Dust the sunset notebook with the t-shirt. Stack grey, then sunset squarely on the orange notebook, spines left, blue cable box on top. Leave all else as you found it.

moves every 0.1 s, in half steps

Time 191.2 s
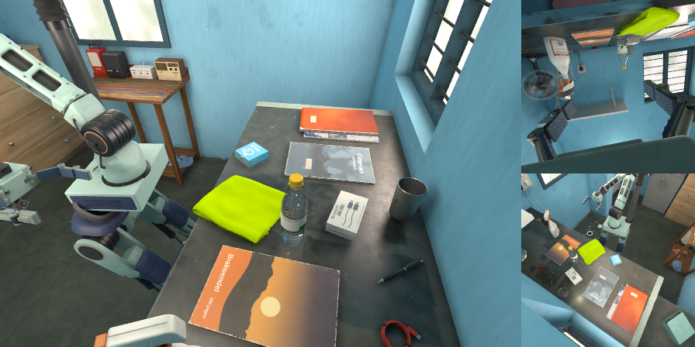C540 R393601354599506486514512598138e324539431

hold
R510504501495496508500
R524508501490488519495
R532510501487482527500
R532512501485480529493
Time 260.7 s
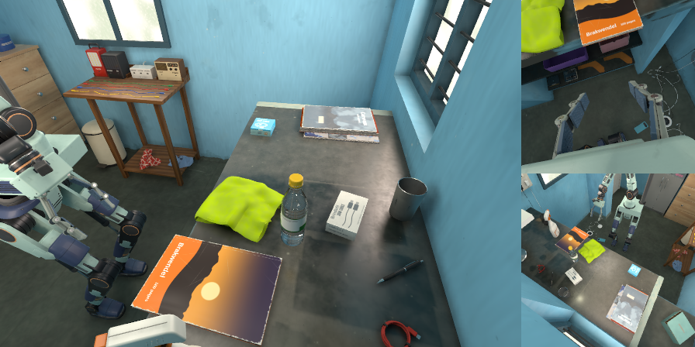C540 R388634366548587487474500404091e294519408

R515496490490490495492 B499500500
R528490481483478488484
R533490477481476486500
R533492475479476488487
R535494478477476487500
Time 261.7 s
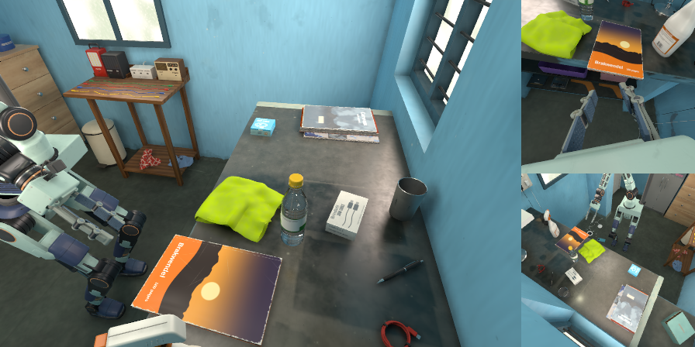C540 R404631355571568481508465407052e290528390

R535502478473482489500
R535502478473482489500
R533504477473484489500
R533504477471484489500
R532506479471484489500
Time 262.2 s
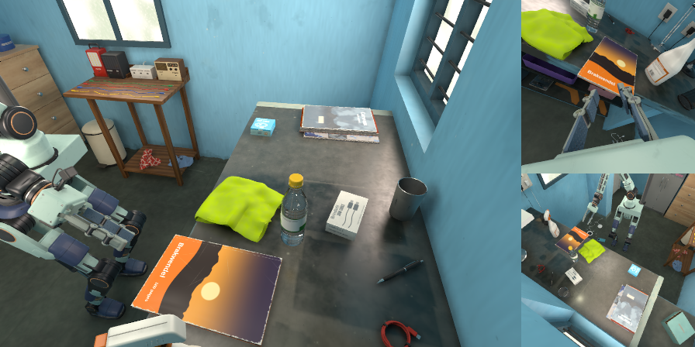C540 R414632348581554478518441421045e296534382

R531508477471486489500
R531510475469488489500
R530512479471488489500
R517508488483492494500
R504502496
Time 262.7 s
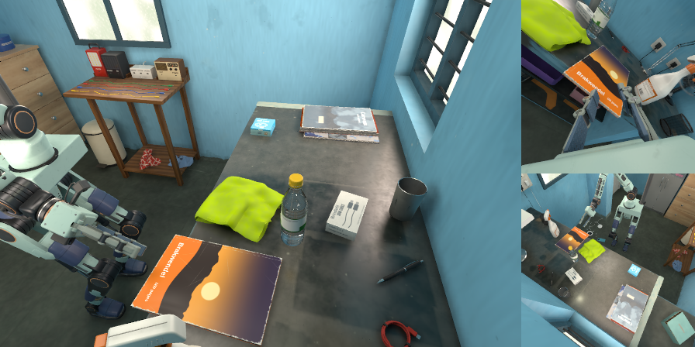C540 R422635343588541477520422441045e302542375

hold
hold
R500510504487498495500
R499522508473496489500
R497530508467496486500
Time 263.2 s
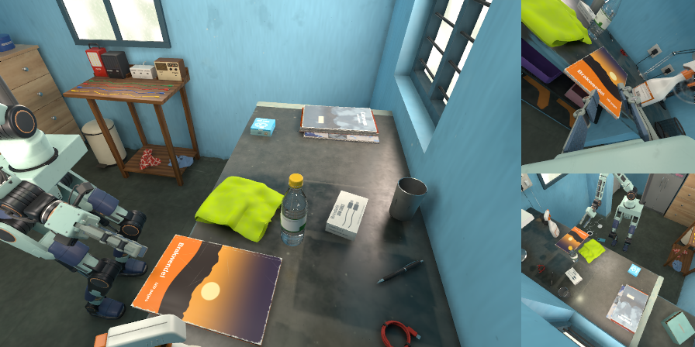C540 R422637344590534474518416449044e306544373

R495532506467496486500
R496534504467494488500e519560458
R498534502467494488497
R498534500469494487497
R500536502469494487500
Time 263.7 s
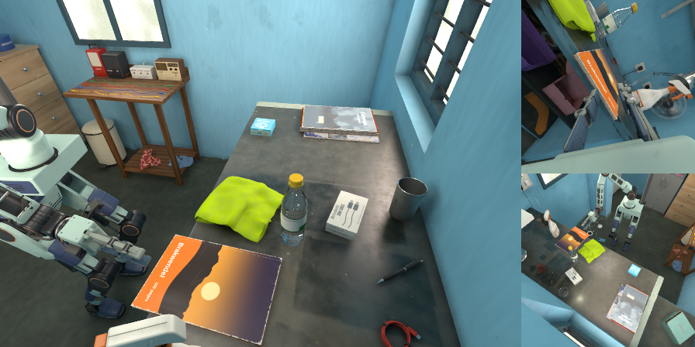C540 R421646345595514472508403479041e311559363

R504536500467496486500
R512534497469496487497
R529524493481496492500
R545514489492498497494
R550504487e524518501
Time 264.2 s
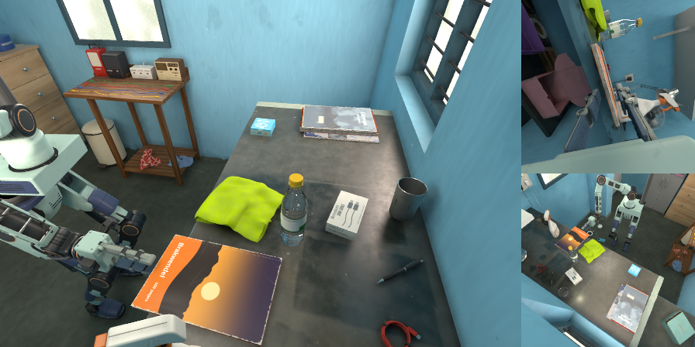C540 R427653343597499474499400501033e319576357

R543502489
R523500492
R508500499
hold
R500498500502500502468
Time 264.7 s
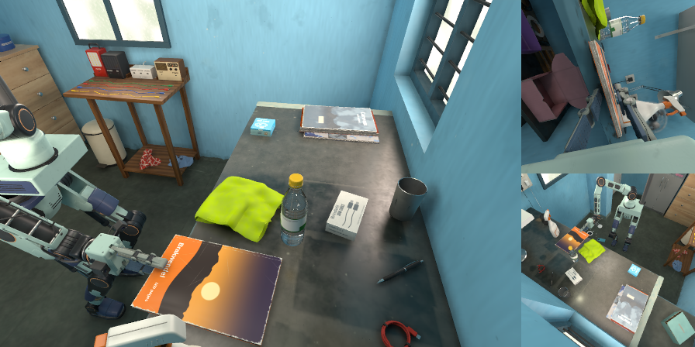C540 R433653342596499474499400500032e322578358

hold
R500500500500500500500
hold
hold
hold
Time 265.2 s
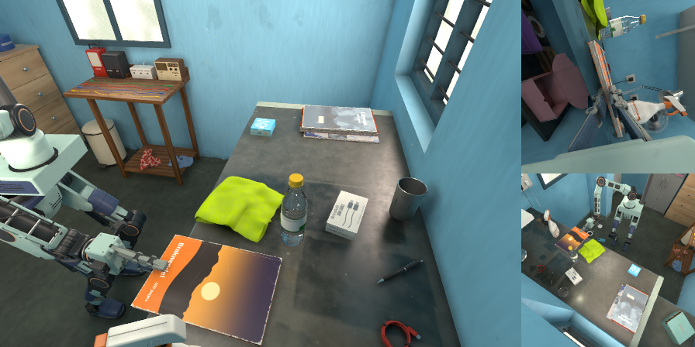C540 R433653342597500474500400500009e322577358

R500498500
R500492500
R500484500
R500468500
R500452498
